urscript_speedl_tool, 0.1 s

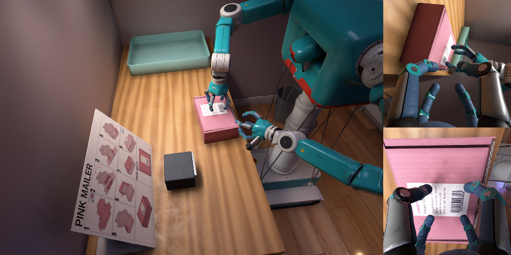R 78 695 759, -3 100 0, 82 3 -57, 71, tips 0 -41 123, 44 0 124, 0 44 124, -43 0 124. L 168 659 599, -59 34 73, -76 -55 -34, 45, tips 0 30 123, 28 0 123, 0 -28 123, -28 0 123. Base. Camera 795, -4 75 66, 100 6 0

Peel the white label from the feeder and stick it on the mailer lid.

speedl(in_tool([0.126, -0.136, -0.120, 0.00, 0.00, 0.00]), a=5) # right
rq_move(110) # right
set_thumb([0.000, 0.000, 0.000]) # right
set_index([-0.013, 0.000, -0.008]) # right
set_middle([0.000, -0.019, -0.007]) # right
set_ring([0.015, 0.000, -0.008]) # right
speedl(in_tool([0.000, 0.000, 0.000, 0.00, 0.00, 0.00]), a=5) # left
rq_move(114) # left
set_thumb([0.000, 0.000, 0.000]) # left
set_index([0.000, 0.000, 0.000]) # left
set_middle([0.000, 0.000, 0.000]) # left
set_ring([0.000, 0.000, 0.000]) # left
set_base([0.000, 0.000, 0.00])
